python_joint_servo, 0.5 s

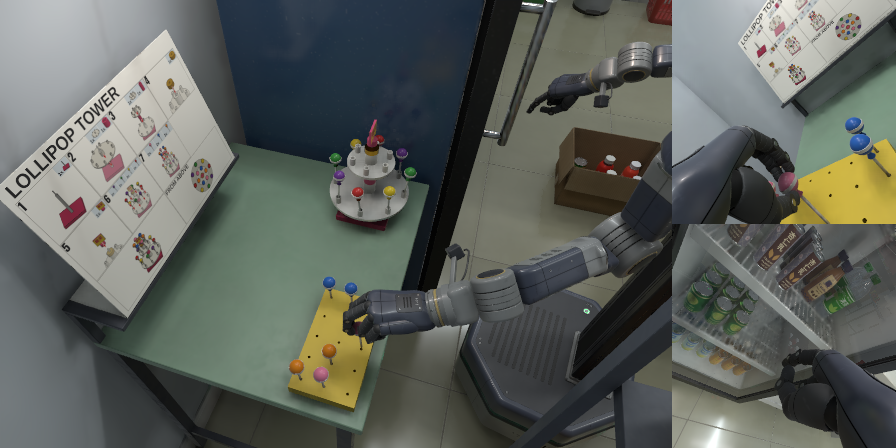R joints -30 -53 25 126 -5 -44 22, 261 -310 856, -2 -21 -98, 100 -7 0, 0, tips 33 78 95, 29 110 122, 6 40 64, -10 37 59, -22 38 55. L joints 7 3 47 94 37 -38 -48, 443 521 911, 42 28 -86, -79 -36 -50, 17, tips 15 -31 124, 23 -64 125, 6 -63 125, -10 -40 59, -21 -39 54. Torso joints 661. Base. Camera 303 864 1652, 30 -55 -78, -89 -46 -1
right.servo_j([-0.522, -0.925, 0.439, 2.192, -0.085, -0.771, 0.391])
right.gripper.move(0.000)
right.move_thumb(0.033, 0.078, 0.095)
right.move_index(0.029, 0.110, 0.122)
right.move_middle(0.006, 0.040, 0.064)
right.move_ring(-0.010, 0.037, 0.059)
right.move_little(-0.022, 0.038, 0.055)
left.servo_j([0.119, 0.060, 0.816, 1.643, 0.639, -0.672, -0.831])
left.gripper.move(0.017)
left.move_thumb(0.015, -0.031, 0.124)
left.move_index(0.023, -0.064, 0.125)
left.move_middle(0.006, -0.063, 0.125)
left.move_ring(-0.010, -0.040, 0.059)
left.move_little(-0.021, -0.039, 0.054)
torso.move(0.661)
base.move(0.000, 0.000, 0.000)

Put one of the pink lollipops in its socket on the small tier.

right.servo_j([-0.522, -0.926, 0.440, 2.194, -0.084, -0.773, 0.391])
right.move_index(0.028, 0.109, 0.122)
right.move_middle(0.006, 0.041, 0.064)
left.servo_j([0.131, 0.220, 0.837, 1.741, 0.775, -1.131, -1.068])
left.gripper.move(0.002)
left.move_thumb(0.015, -0.044, 0.120)
left.move_index(0.022, -0.058, 0.123)
left.move_middle(0.005, -0.057, 0.123)
left.move_ring(-0.010, -0.041, 0.057)
left.move_little(-0.021, -0.040, 0.052)
base.move(0.000, 0.000, 0.001)
